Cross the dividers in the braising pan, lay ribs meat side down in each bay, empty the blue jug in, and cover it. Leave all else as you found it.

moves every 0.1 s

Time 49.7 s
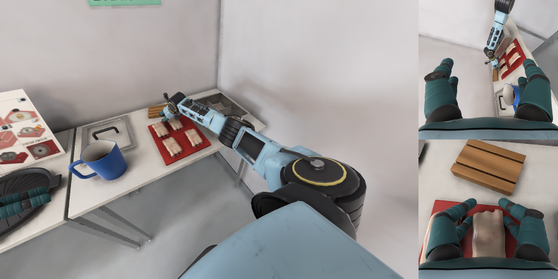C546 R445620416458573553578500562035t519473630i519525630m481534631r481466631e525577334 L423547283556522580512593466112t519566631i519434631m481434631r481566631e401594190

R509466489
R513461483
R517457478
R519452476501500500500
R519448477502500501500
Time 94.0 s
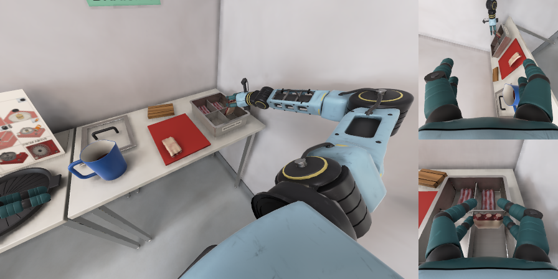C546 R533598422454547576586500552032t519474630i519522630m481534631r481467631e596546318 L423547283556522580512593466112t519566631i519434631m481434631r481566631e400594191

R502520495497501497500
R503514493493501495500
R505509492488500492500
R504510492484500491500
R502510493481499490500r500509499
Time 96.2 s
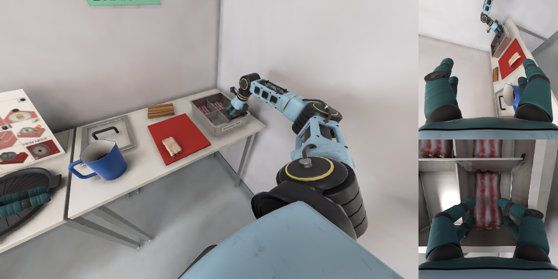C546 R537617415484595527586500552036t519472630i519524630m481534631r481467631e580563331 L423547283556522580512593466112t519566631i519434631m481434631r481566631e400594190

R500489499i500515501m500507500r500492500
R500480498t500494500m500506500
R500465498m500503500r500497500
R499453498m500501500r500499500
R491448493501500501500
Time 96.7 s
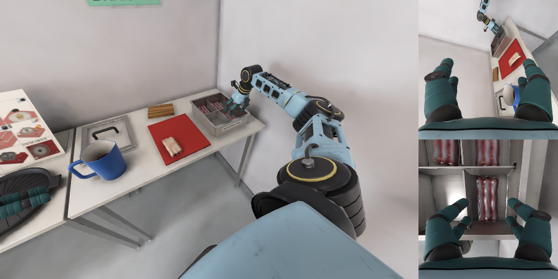C546 R537606415484595527586500552065t519460631i519541631m481541631r481459631e580561332 L423547283556522580512593466112t519566631i519434631m481434631r481566631e400594190

R481451487503500502500e501487502
R467466478505499503500
R456482471507499504500
R448495467508498505500
R445500465508498506500
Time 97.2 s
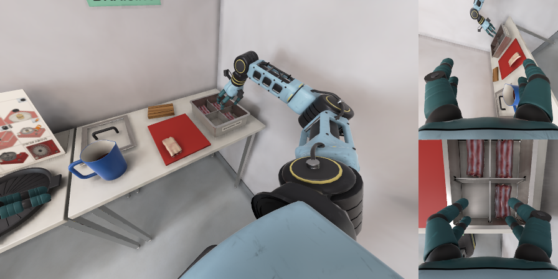C546 R523593407480592534585499552065t519459631i519541631m481541631r481459631e582557331 L423547283556522580512593466112t519566631i519434631m481434631r481566631e400594191

R444501465508498506500
R445501465508499507500
R445501465508499506500
R445501465508498506500
R445501465508498506500
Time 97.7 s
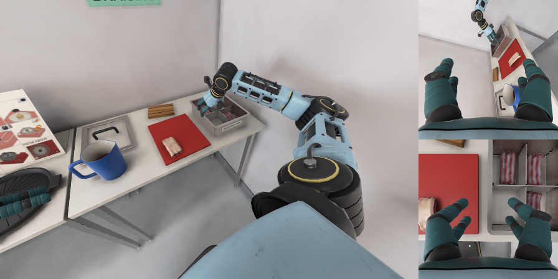C546 R501593394473586544585499553065t519459631i519541631m481541631r481459631e580560332 L423547283556522580512593466112t519566631i519434631m481434631r481566631e401594191

R445501465508498506500
R445501465508498506500
R446500465508498506500e469517511
R446500465508498506500
R446501466508498506500
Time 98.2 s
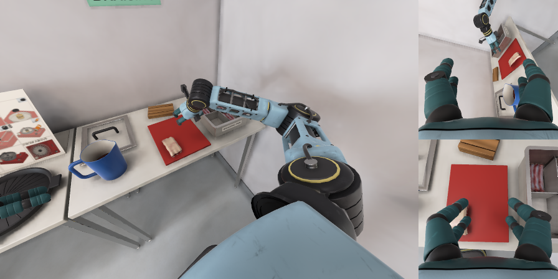C546 R475594378464576554583499556065t519459631i519541631m481541631r481459631e568568336 L423547283556522580512593466112t519566631i519434631m481434631r481566631e401594191

R446505468508498506500
R448512472508499506500
R458525483506499505500
R470536494504499503500e478517497
R483537502
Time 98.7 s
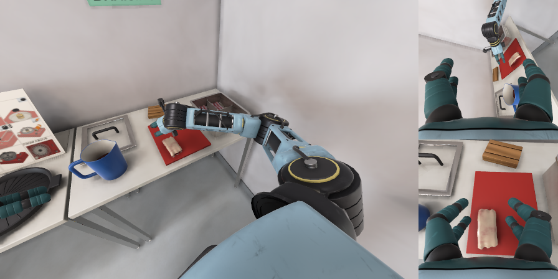C546 R454601368458568561582500557065t519459631i519541631m481541631r481459631e552577337 L423547283556522580512593466112t519566631i519434631m481434631r481566631e401594191

R492529505
R498517504
hold
R501502500
hold
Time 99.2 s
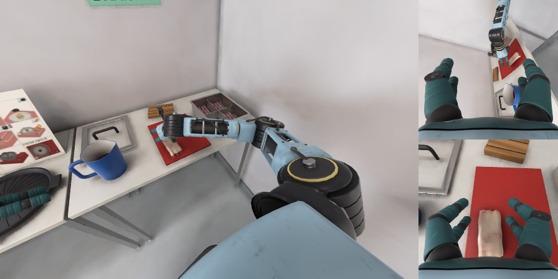C546 R451609370458567561582500557065t519459631i519541631m481541631r481459631e551580336 L423547283556522580512593466112t519566631i519434631m481434631r481566631e401594191

hold
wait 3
R502499500
hold
hold
hold
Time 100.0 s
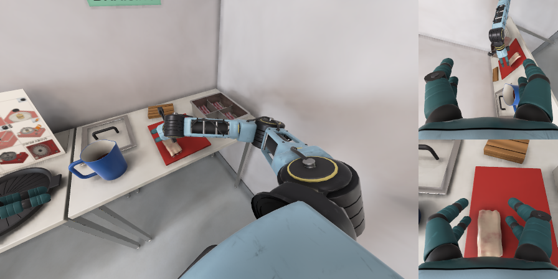C546 R452609370458567561582500557065t519459631i519541631m481541631r481459631e551580336 L423547283556522580512593466112t519566631i519434631m481434631r481566631e401594191

R499504503
R497510506
R495517510499501500500
R495520511
R496521509499501499500
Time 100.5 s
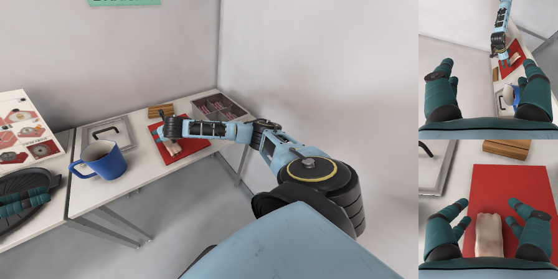C546 R450614373458568561582500557065t519459631i519541631m481541631r481459631e549581336 L423547283556522580512593466112t519566631i519434631m481434631r481566631e401594191

R498521506499500499500
R499518502
R500515500499500500500
R501509499
hold
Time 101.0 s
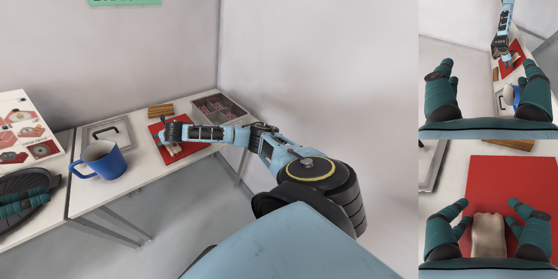C546 R449622375459569560582500557065t519459631i519541631m481541631r481459631e548584335 L423547283556522580512593466112t519566631i519434631m481434631r481566631e401594191

hold
hold
R501499500499500499500t500506500i500495500m500494500r500506500
R500499500498499498500t500512500i500489500m500488500r500512500
Rt500512500i500489500m500488500r500512500
R500500500498500499500t500505500i500490500m500494500r500506500
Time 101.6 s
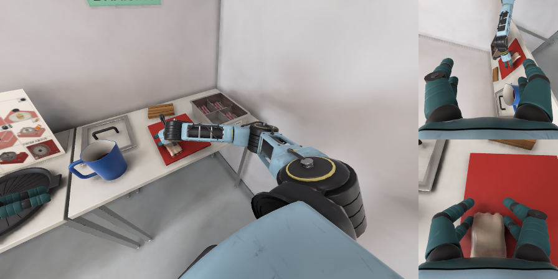C546 R449622375460571558582500557045t519471631i519532632m481534631r481466631e548584335 L423547283556522580512593466112t519566631i519434631m481434631r481566631e401594191

R500500500498500499500t500504500i500495500m500501500r500498500
R501500500498500499500i500497499m500496499r500504499
R500500499498500499500t500505499i500494498m500490498r500510498
R501498499498500499500i500494498
R502491498499500499500
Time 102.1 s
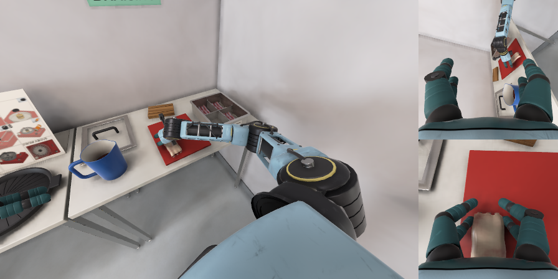C546 R449622375461573556582500557032t519476630i519524630m481533631r481466631e547583335 L423547283556522580512593466112t519566631i519434631m481434631r481566631e401594191

R504482496r500509499e501491504
R506471492
R508464488
R513458482
R516454476
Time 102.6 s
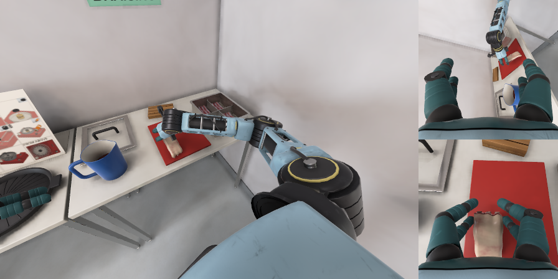C546 R453609370461573556582500557030t519476630i519523629m481533631r481466631e549579337 L423547283556522580512593466112t519566631i519434631m481434631r481566631e401594190

R518449474501500500500e511484506
R517445475502500501500e507482506
R515441481503500502500e504481506
R516440489504500503500e505480505
R524451506506501504500e519482502
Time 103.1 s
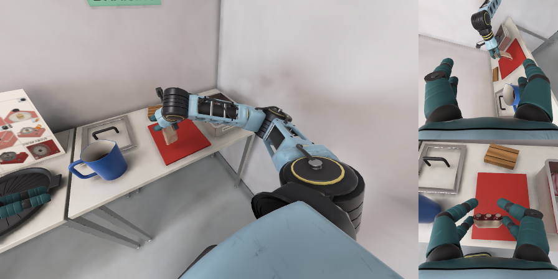C546 R459585362459570559582500557030t519476630i519522629m481533631r481467631e553572339 L423547283556522580512593466112t519566631i519434631m481434631r481566631e401594191

R535466523507501504500e536483497
R543483536506502504500e549484491
R547493543506502504500
R548498545506502504500
R548500546506502504500
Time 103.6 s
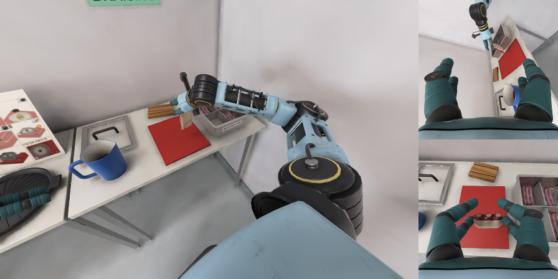C546 R477579379456562566583500555030t519476630i519522629m481533631r481467631e573564335 L423547283556522580512593466112t519566631i519434631m481434631r481566631e401594190

R548500546506502504500
R548500546507502503500
R548500545507502503500
R548500545507502503500
R546500543506502504500
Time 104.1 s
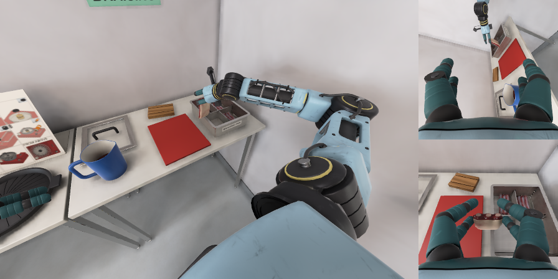C546 R496579398455554572585500553030t519476630i519522629m481533631r481467631e589554325 L423547283556522580512593466112t519566631i519434631m481434631r481566631e401594190

R543500540505502503500
R535499532504501503500
R525499523503501502500
R514499512
hold
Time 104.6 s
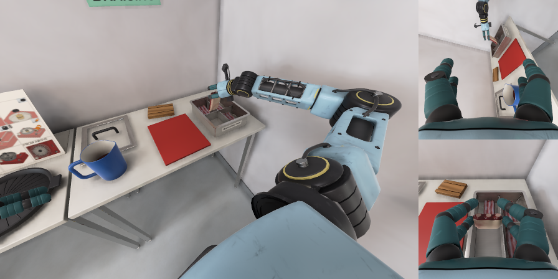C546 R510580412454548575586500552030t519476630i519522629m481533631r481467631e594548321 L423547283556522580512593466112t519566631i519434631m481434631r481566631e400594190

R502499500
hold
hold
R500498498501500500500
hold
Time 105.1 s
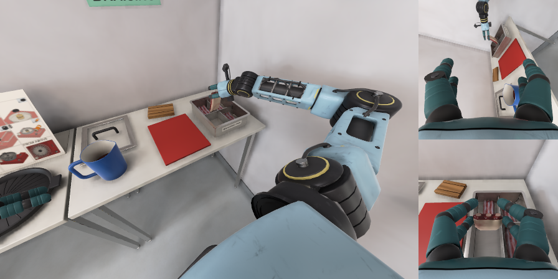C546 R510579412455547576586500552030t519476630i519522629m481533631r481467631e594548321 L423547283556522580512593466112t519566631i519434631m481434631r481566631e401594190

hold
hold
hold
hold
hold
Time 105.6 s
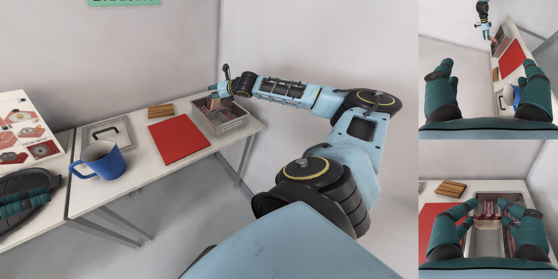C546 R510579412455547576586500552030t519476630i519522629m481533631r481467631e594548321 L423547283556522580512593466112t519566631i519434631m481434631r481566631e401594190

hold
hold
R501507496
R502516494
R502529492
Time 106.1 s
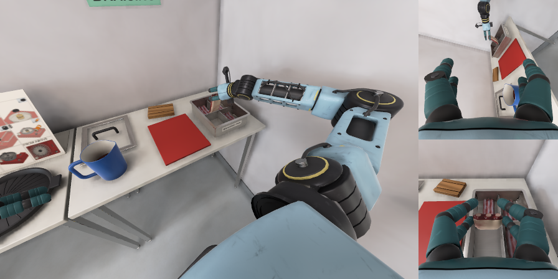C546 R510583411455547576586500552030t519476630i519522629m481533631r481467631e594548321 L423547283556522580512593466112t519566631i519434631m481434631r481566631e401594190

R502536493
R501538495
R501535496
R501531497
R501527497499500499500
